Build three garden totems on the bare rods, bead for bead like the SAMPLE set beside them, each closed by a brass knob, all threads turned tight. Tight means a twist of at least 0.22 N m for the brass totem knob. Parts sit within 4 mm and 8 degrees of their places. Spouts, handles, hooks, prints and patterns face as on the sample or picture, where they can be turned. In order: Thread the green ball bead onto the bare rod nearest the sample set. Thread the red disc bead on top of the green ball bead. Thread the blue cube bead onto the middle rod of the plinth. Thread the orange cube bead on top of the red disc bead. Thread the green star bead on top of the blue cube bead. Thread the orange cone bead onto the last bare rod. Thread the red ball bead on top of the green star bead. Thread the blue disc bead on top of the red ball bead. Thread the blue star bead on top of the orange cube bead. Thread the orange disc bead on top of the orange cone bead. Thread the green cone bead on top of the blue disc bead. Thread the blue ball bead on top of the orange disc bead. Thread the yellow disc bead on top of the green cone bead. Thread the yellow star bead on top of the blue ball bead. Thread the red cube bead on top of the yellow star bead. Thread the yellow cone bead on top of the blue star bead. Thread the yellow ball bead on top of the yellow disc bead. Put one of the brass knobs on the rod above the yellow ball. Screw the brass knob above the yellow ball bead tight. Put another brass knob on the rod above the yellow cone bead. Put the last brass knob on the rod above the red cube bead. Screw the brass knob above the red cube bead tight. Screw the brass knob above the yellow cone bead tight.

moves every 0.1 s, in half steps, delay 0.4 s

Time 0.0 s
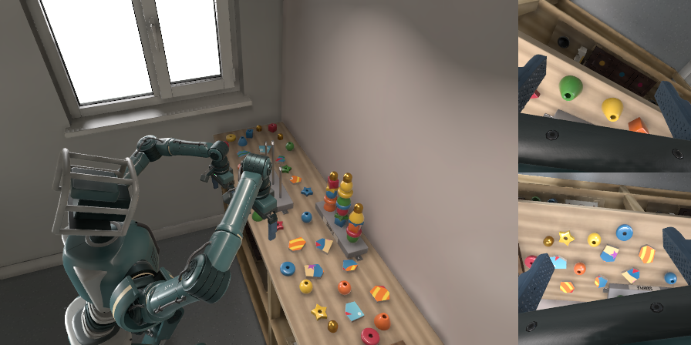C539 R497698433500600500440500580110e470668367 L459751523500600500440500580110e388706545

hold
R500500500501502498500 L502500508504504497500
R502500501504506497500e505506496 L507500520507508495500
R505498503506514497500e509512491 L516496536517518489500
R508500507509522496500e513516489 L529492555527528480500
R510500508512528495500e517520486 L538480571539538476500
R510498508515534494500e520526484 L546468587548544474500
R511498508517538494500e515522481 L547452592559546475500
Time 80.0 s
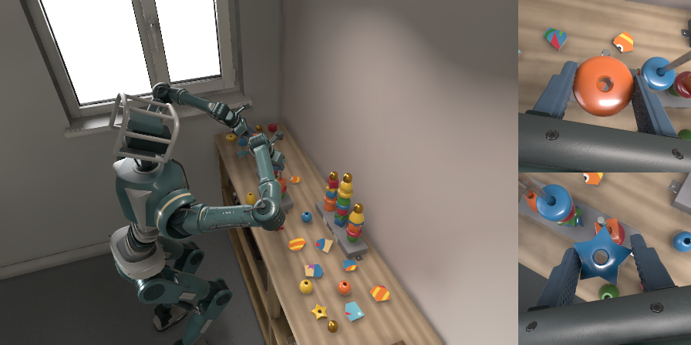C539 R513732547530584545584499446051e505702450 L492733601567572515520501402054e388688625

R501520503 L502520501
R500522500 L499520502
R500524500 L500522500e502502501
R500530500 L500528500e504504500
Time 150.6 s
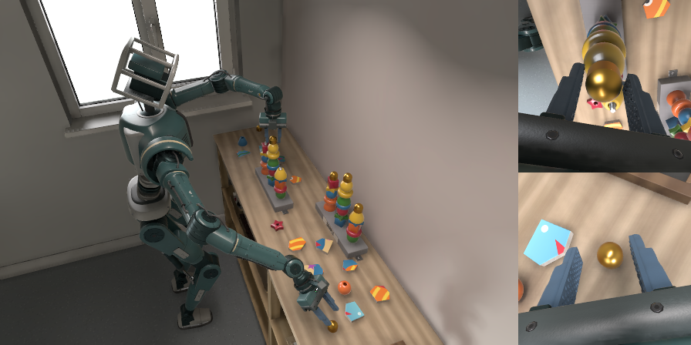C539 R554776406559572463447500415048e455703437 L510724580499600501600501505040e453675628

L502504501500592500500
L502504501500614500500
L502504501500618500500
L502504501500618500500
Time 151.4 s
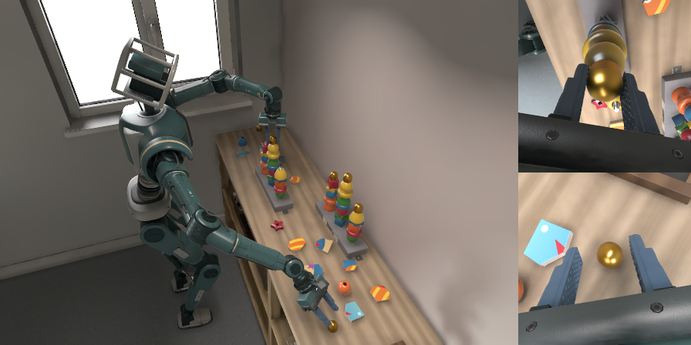C539 R554776406559572463447500415048e455703437 L509724579499600501599501489032e453675628

L502504501500618500500
L502504501500618500500
L503504499500618500500
L503504499500618500500
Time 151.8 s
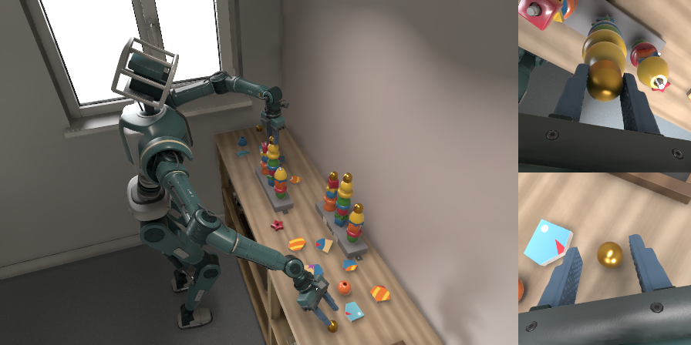C539 R554776406559572463447500415048e455703437 L509724579499600501550501414032e454677628

L503504499500618500500
L503504499500618500500
L503504499500618500500
L503504499500618500500
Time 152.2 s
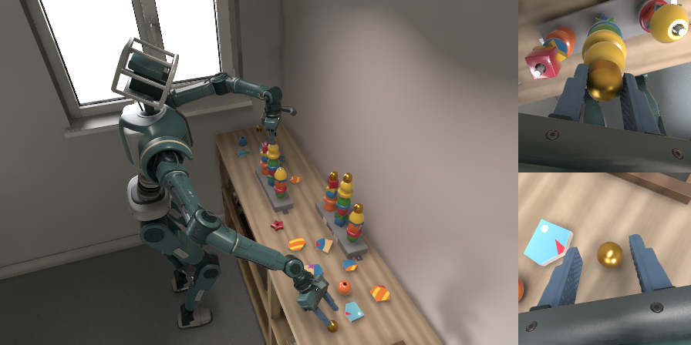C539 R554775406559572463447500415048e455703437 L509724580499600501470500404032e454678628

L503504499500618500500
L503504499500618500500
L501504498500618500500
L501504498500618500500
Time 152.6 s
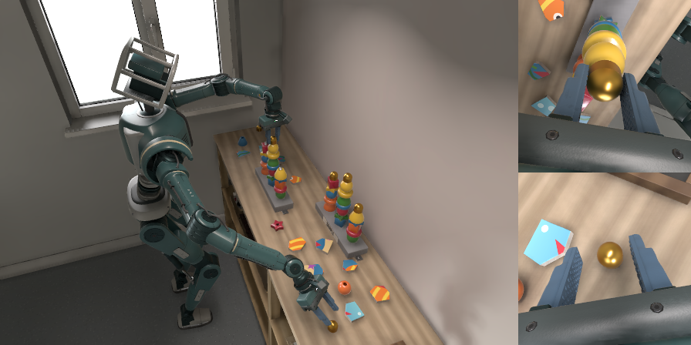C539 R554775406559572463447500415048e455703437 L509724580499600500410499457032e454680628

L501504498500618500500
L501504498500618500500
L501504498500618500500
L500504500500618500500
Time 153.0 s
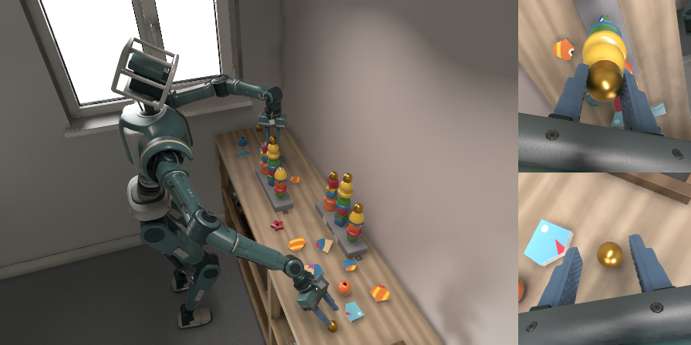C539 R554775406559572463447500415048e455703437 L509724580499600500404499528032e454681628

L500504500500618500500
L500504500500618500500
L500504500500610500500
L500502500500572500500
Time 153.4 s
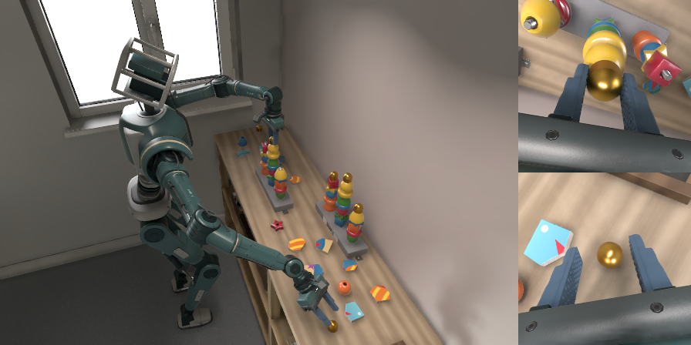C539 R554776406559572463447500415048e455703437 L510724580499600501465499594032e455681628

L500502500500530500500
hold
hold
L500500500500494500510
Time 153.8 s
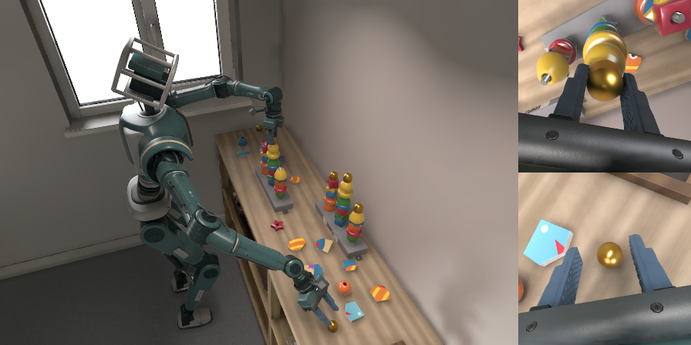C539 R554776406559572463447500415048e455703437 L510725579499600501535500594032e455682628

L500498500500480500508
L500498500500444500500
L500498500500410500500
L502498501500390500500
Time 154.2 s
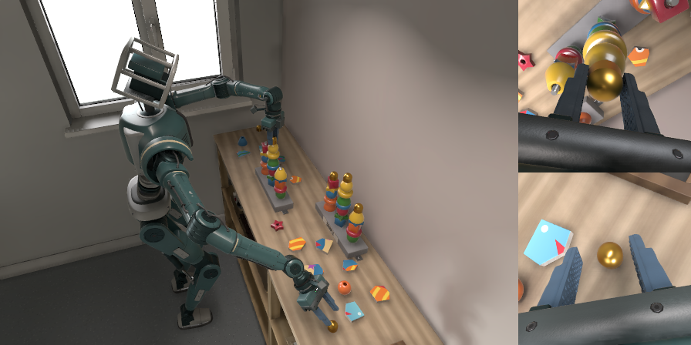C539 R554776406559572463447500415048e455703437 L510725579499600501555500584032e455682628

L502500501500384500500
L500500500500384500500
L498500499500386500500
L500500500500384500500
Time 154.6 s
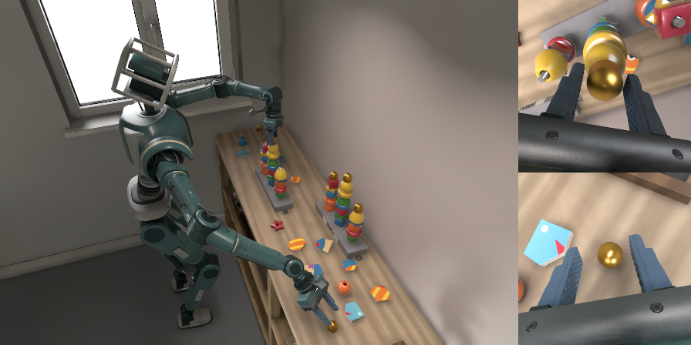C539 R554776406559572463447500415048e455703437 L510724579499600501521499598040e455682628

L500500500500384500500
L500500500501384498500
L500500500501386498500
L500500500500384500500
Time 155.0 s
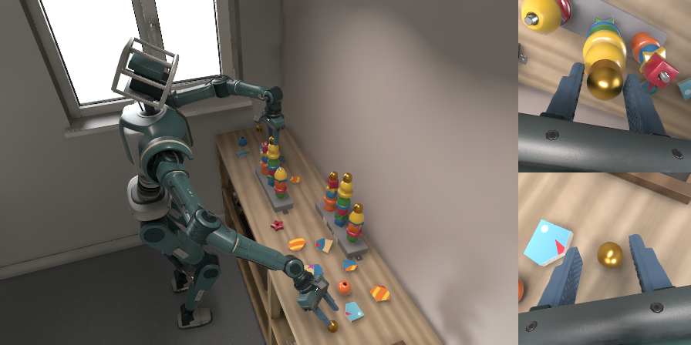C539 R554776406559572463447500415048e455703437 L510724580499600501442499582040e455681628

L500500500498384499500
L500500500500384500500
L500500500500386500500
L500500500500386500500
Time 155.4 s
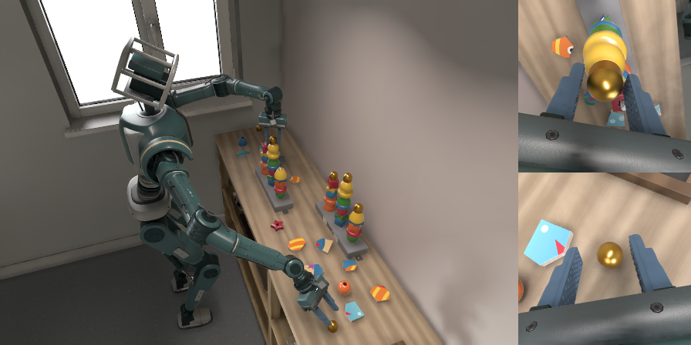C539 R554776406559572463447500415048e455703437 L510724579499600501403499523040e454680628

L500500500500384500500
L500500500500384500500
L500500500500384500500
L500500500500384500500
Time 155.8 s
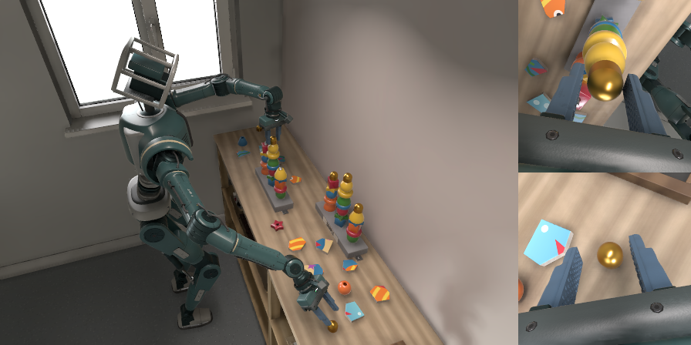C539 R554776406559572463447500415048e455703437 L510724580499600501417500444040e454679628

L500500500500384500500
L500500500500386500500
L500500500500386500500
L500500500500384500500
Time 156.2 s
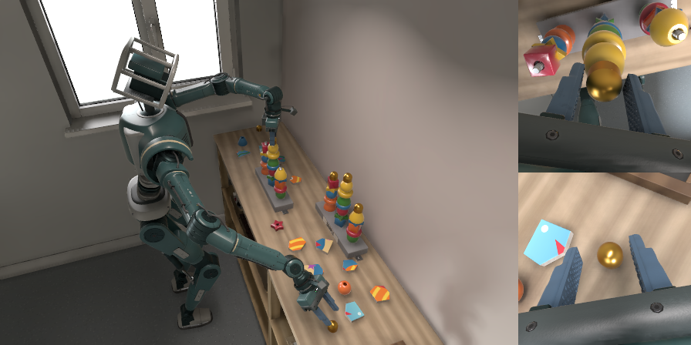C539 R554776406559572463447500415048e455703437 L510724579499600501496501400040e454678628

L500500500500384500500
L500500500500384500500e496484498
L500500500500384500500
L500500500500384500500
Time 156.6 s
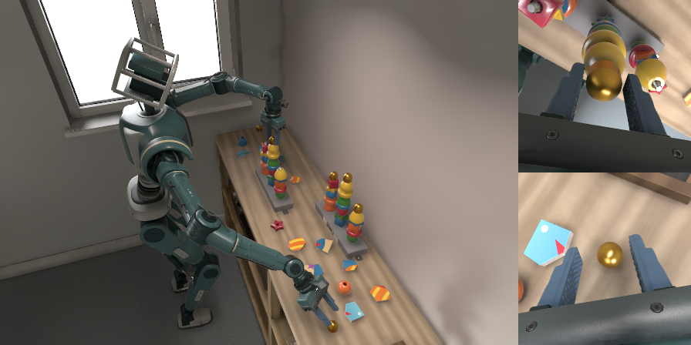C539 R554776406559572463447500415048e455703437 L510724579499600501570501429040e454677628

L500500500500394500486
L500502500500438500500
L500504500500492500500
L502504501500550500500
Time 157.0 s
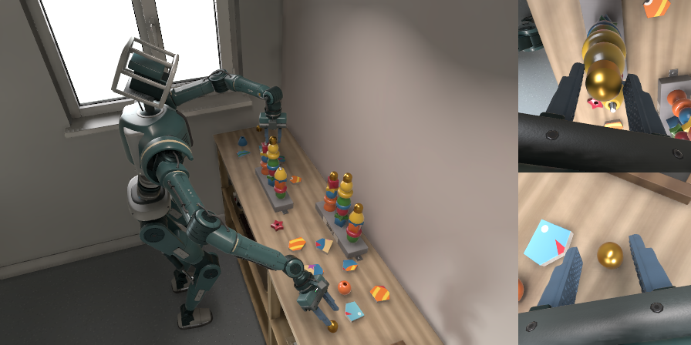C539 R554776406559572463447500415048e455703437 L510724580499600501600501504040e453674628

L502504501500592500500
L502504501500614500500
L502504501500618500500
L502504501500618500500
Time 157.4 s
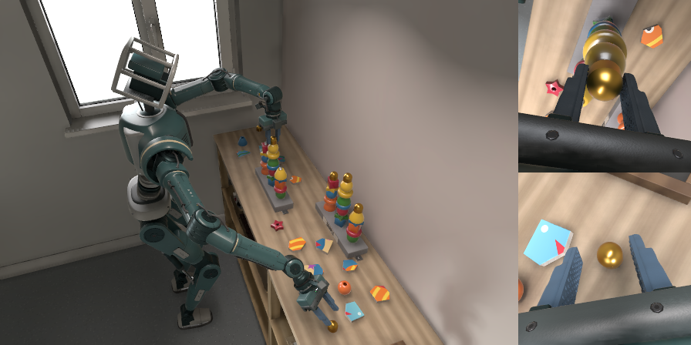C539 R554776406559572463447500415048e455703437 L510724579499600501588500548033e453673627

L502504501500618500500
L502504501500618500500
L502504501500618500500
L502504501500618500500
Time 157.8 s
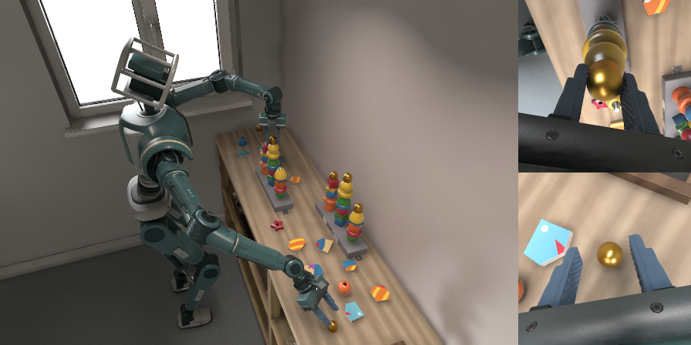C539 R554776406559572463447500415048e455703437 L509724579499600501599501488033e453675628

L502504501500618500500
L502504501500618500500
L503504499500616500500
L503504499500616500500
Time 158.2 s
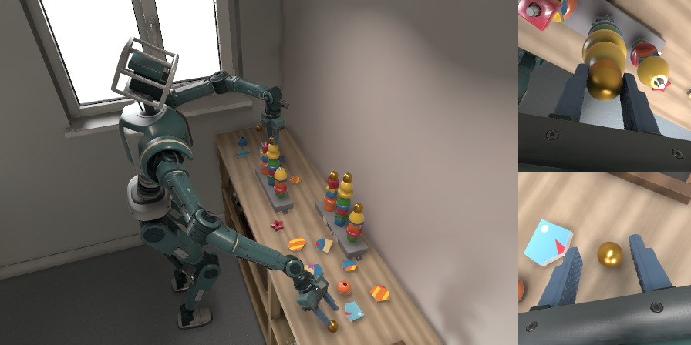C539 R554775406559572463447500415048e455703437 L509724579499600500550501413033e454677628

L503504499500618500500
L503504499500618500500
L503504499500618500500
L503504499500618500500
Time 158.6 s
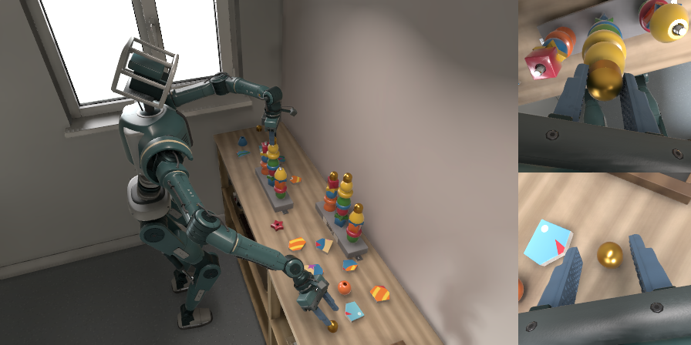C539 R554775406559572463447500415048e455703437 L509724580499600500470500405033e454678628

L503504499500618500500
L503504499500618500500
L501504498500618500500
L501504498500618500500
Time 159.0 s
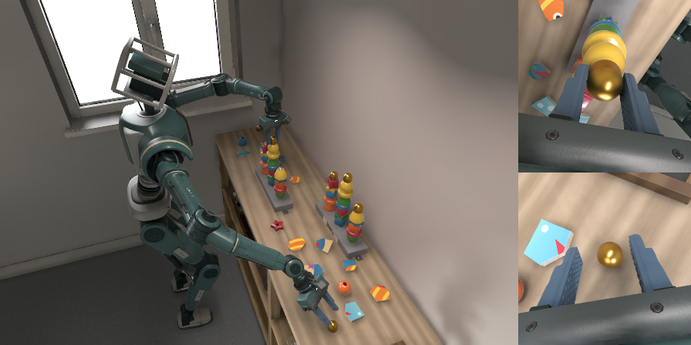C539 R554775406559572463447500415048e455703437 L509725580499600501410499457033e454680628

L501504498500618500500
L501504498500618500500
L501502498500618500500
L500502500500618500500
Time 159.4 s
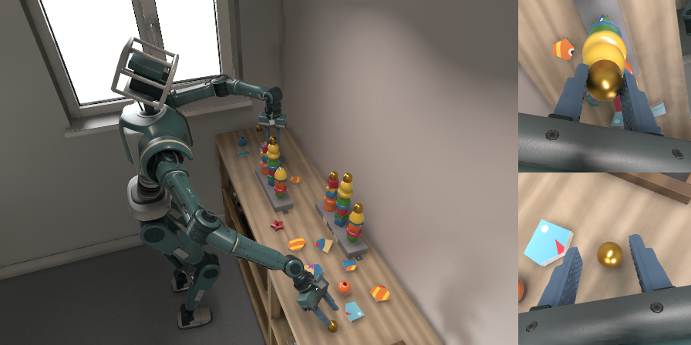C539 R554775406559572463447500415048e455703437 L510725580499600501407499537033e454681628

L500502500500618500500
L500502500500618500500
L500502500500608500500
L500502500500570500500
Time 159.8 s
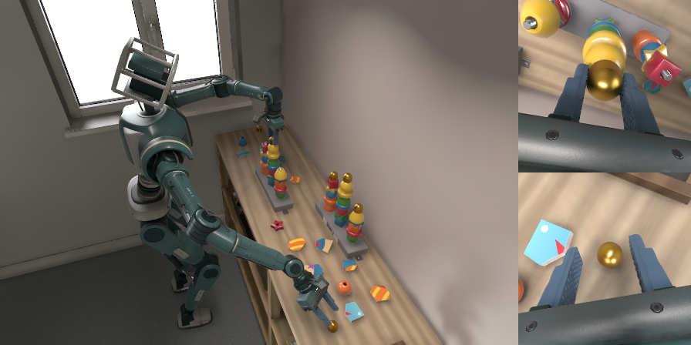C539 R554776406559572463447500415048e455703437 L510725580499600501465499594033e455681628

L500502500500528500500
hold
hold
L500500500500492500510
